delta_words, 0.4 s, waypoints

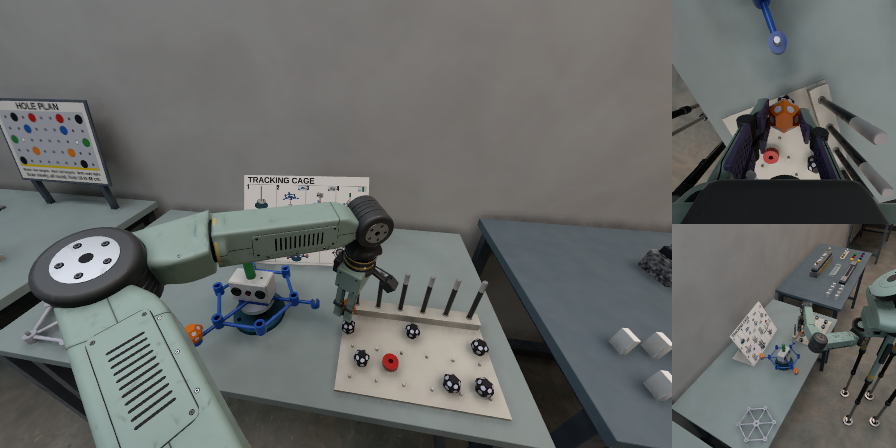R 29 477 381, -11 99 7, 50 0 86, 37. Base. Camera 581, 0 55 83, 100 0 0

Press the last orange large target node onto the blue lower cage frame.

R left 68 up 10 away 31 ccw 17 close 37
